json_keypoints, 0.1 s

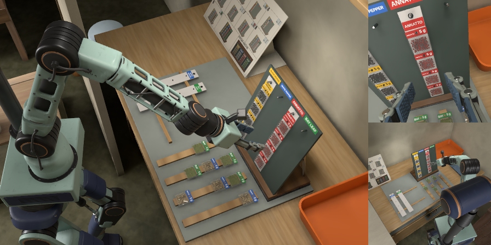R 638 -7 240, 66 22 -72, 30 -95 -1, 58. Base. Camera 416 -723 1303, 2 60 -80, 100 -7 -3
{"arm": {"points": [558.3, -33.5, 325.4, 626.2, 29.7, 239.9, 649.8, -44.5, 239.3]}, "base": [0.0, 0.0, 0.000]}

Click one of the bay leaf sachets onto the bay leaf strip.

{"arm": {"points": [562.5, -32.9, 303.7, 616.4, 25.8, 205.9, 639.9, -48.4, 205.3]}, "base": [0.1, 0.1, 0.000]}
